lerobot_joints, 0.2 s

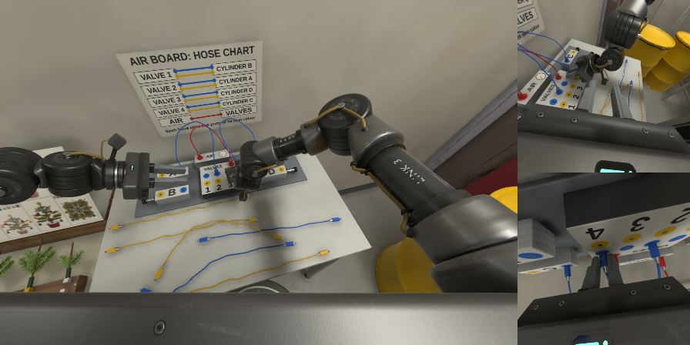R joints 85 -7 -121 87 -43 -50 -22, 590 85 69, 71 24 -66, -32 95 0, 14. L joints 90 78 -105 137 -18 6 75, 408 207 261, 30 -84 -44, -94 -34 1, 28. Torso joints 781. Base. Head 0 53. Camera 124 0 649, 61 0 -79, 0 -100 0
{"right_j1.pos": 85.4, "right_j2.pos": -7.2, "right_j3.pos": -121.1, "right_j4.pos": 87.2, "right_j5.pos": -43.1, "right_j6.pos": -49.9, "right_j7.pos": -21.7, "right_grip.pos": 12, "left_j1.pos": 89.8, "left_j2.pos": 78.3, "left_j3.pos": -105.2, "left_j4.pos": 137.1, "left_j5.pos": -17.9, "left_j6.pos": 6.1, "left_j7.pos": 75.0, "left_grip.pos": 25, "t1.pos": 780.9, "forward.pos": 0.0, "left.pos": 0.0, "turn_left.pos": 0.0, "pan.pos": 0.1, "tilt.pos": 52.7}

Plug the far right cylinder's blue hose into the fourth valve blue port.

{"right_j1.pos": 85.6, "right_j2.pos": -7.1, "right_j3.pos": -120.6, "right_j4.pos": 87.4, "right_j5.pos": -44.3, "right_j6.pos": -49.4, "right_j7.pos": -21.3, "right_grip.pos": 0, "left_j1.pos": 89.8, "left_j2.pos": 78.3, "left_j3.pos": -105.2, "left_j4.pos": 137.3, "left_j5.pos": -17.9, "left_j6.pos": 5.9, "left_j7.pos": 75.0, "left_grip.pos": 25, "t1.pos": 780.9, "forward.pos": 0.0, "left.pos": 0.0, "turn_left.pos": 0.0, "pan.pos": 0.1, "tilt.pos": 52.7}
